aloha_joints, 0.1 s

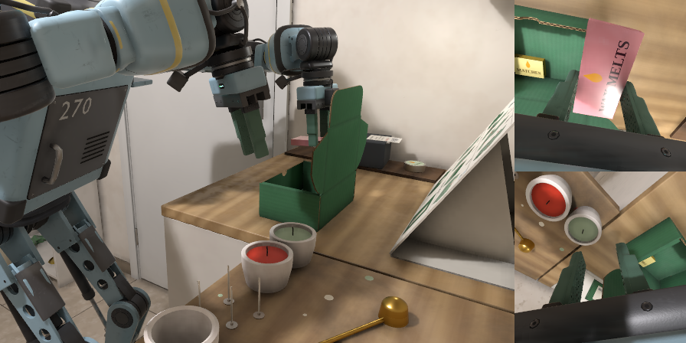R joints 111 40 -76 109 79 -94 26, 521 -163 1030, 27 5 -96, -64 76 -14, 36. L joints 108 27 -77 80 81 -94 31, 594 145 983, 9 -4 -99, 36 93 0, 47. Torso joints 433. Base. Camera 679 -758 1185, -24 92 -30, 97 25 1
[1.892, 0.465, -1.351, 1.398, 1.407, -1.643, 0.541, 0.43, 1.940, 0.693, -1.321, 1.899, 1.374, -1.643, 0.455, 0.33, 0.433, 0.000, 0.000, 0.000]

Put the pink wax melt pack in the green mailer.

[1.892, 0.405, -1.354, 1.409, 1.409, -1.674, 0.664, 0.38, 1.942, 0.692, -1.320, 1.899, 1.374, -1.644, 0.456, 0.33, 0.432, 0.000, 0.000, 0.000]
